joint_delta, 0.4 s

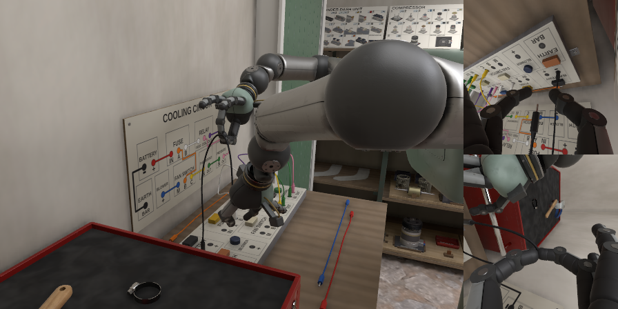R joints 94 58 -88 118 -28 13 89, 559 -29 346, 29 86 -41, 14 39 91, 0, tips 0 -12 129, 23 78 145, 0 2 132, -23 78 145. L joints 104 39 -111 120 -42 -7 25, 510 15 161, 25 -50 -83, 81 57 -10, 24, tips 0 21 145, 23 -103 129, 0 -20 147, -23 -102 129. Torso joints 725. Base. Camera 463 770 544, 8 -95 -29, -100 -9 1

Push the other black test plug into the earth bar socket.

R500500500499500501500501t500507495i500501500m500486490r500500500 L528438536514427432711501t500500500i500500500m500500500r500500500 B500500500
